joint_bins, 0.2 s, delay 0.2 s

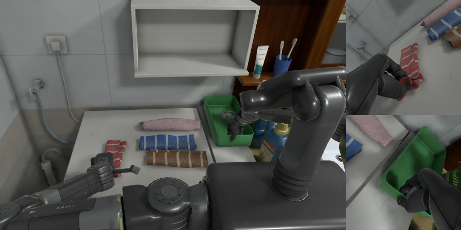R joints 89 29 -96 90 60 -67 63, 555 -84 52, -13 -1 -99, 99 9 -13, 0, tips 15 38 124, 21 52 126, 4 52 125, -13 49 122, -28 49 109. L joints 90 100 -117 131 9 -40 83, 382 422 43, 31 5 -95, -94 -17 -31, 2, tips 15 -36 124, 21 -54 126, 4 -54 126, -13 -48 122, -28 -49 109. Torso joints 293. Base. Camera -301 249 786, 81 -7 -58, -6 -100 3

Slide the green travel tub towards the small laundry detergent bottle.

128 128 128 128 128 128 128 0 128 128 128 128 128 128 128 128 128 128 128 128 128 128 128 128 113 129 138 138 91 146 0 128 128 128 128 128 128 128 128 128 128 128 128 128 128 128 128 128 128 128
